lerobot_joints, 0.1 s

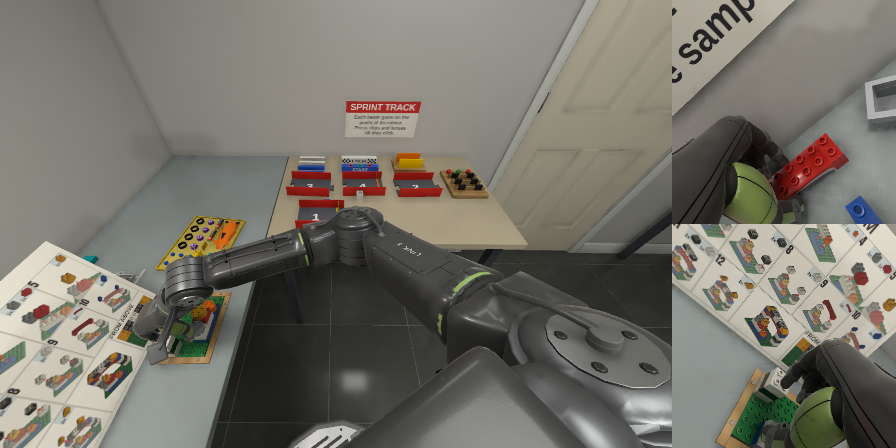R joints 69 6 -89 85 55 -52 23, 446 156 892, 1 -1 -100, 47 88 0, 27, tips 15 18 125, 15 76 125, 7 44 74, -10 40 66, -21 39 59. L joints 157 123 -144 47 66 -34 -4, 221 826 800, 6 6 -100, -58 -81 -9, 18, tips 15 -23 124, 15 -70 125, 7 -44 74, -10 -41 65, -21 -39 59. Torso joints 467. Base. Camera 93 -35 1439, 62 -36 -70, -50 -87 0
{"right_j1.pos": 68.9, "right_j2.pos": 5.6, "right_j3.pos": -89.2, "right_j4.pos": 85.1, "right_j5.pos": 54.9, "right_j6.pos": -52.2, "right_j7.pos": 22.6, "right_grip.pos": 28, "right_thumb_x.pos": 14.9, "right_thumb_y.pos": 18.0, "right_thumb_z.pos": 124.7, "right_index_x.pos": 15.0, "right_index_y.pos": 76.0, "right_index_z.pos": 125.5, "right_middle_x.pos": 6.6, "right_middle_y.pos": 43.8, "right_middle_z.pos": 73.8, "right_ring_x.pos": -9.9, "right_ring_y.pos": 39.9, "right_ring_z.pos": 65.8, "right_little_x.pos": -21.2, "right_little_y.pos": 38.9, "right_little_z.pos": 59.0, "left_j1.pos": 156.8, "left_j2.pos": 122.9, "left_j3.pos": -144.4, "left_j4.pos": 47.0, "left_j5.pos": 65.8, "left_j6.pos": -33.6, "left_j7.pos": -3.9, "left_grip.pos": 19, "left_thumb_x.pos": 15.0, "left_thumb_y.pos": -23.5, "left_thumb_z.pos": 124.2, "left_index_x.pos": 15.4, "left_index_y.pos": -69.7, "left_index_z.pos": 125.1, "left_middle_x.pos": 6.6, "left_middle_y.pos": -43.9, "left_middle_z.pos": 73.8, "left_ring_x.pos": -9.6, "left_ring_y.pos": -40.7, "left_ring_z.pos": 65.4, "left_little_x.pos": -21.0, "left_little_y.pos": -38.6, "left_little_z.pos": 59.4, "t1.pos": 466.7, "forward.pos": 0.0, "left.pos": 0.0, "turn_left.pos": 0.0}

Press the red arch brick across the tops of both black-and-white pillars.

{"right_j1.pos": 67.6, "right_j2.pos": 14.1, "right_j3.pos": -89.7, "right_j4.pos": 98.9, "right_j5.pos": 52.0, "right_j6.pos": -54.7, "right_j7.pos": 26.4, "right_grip.pos": 29, "right_thumb_x.pos": 14.9, "right_thumb_y.pos": 17.6, "right_thumb_z.pos": 124.9, "right_index_x.pos": 15.0, "right_index_y.pos": 76.4, "right_index_z.pos": 125.4, "right_middle_x.pos": 6.6, "right_middle_y.pos": 43.9, "right_middle_z.pos": 73.3, "right_ring_x.pos": -10.0, "right_ring_y.pos": 39.9, "right_ring_z.pos": 65.5, "right_little_x.pos": -20.7, "right_little_y.pos": 39.0, "right_little_z.pos": 58.9, "left_j1.pos": 157.1, "left_j2.pos": 122.8, "left_j3.pos": -144.6, "left_j4.pos": 46.6, "left_j5.pos": 65.8, "left_j6.pos": -33.6, "left_j7.pos": -4.1, "left_grip.pos": 2, "left_thumb_x.pos": 15.0, "left_thumb_y.pos": -27.5, "left_thumb_z.pos": 124.2, "left_index_x.pos": 15.4, "left_index_y.pos": -65.7, "left_index_z.pos": 125.1, "left_middle_x.pos": 6.6, "left_middle_y.pos": -43.5, "left_middle_z.pos": 73.6, "left_ring_x.pos": -9.7, "left_ring_y.pos": -40.7, "left_ring_z.pos": 65.6, "left_little_x.pos": -20.8, "left_little_y.pos": -38.6, "left_little_z.pos": 59.4, "t1.pos": 466.6, "forward.pos": -0.1, "left.pos": -0.1, "turn_left.pos": 0.0}
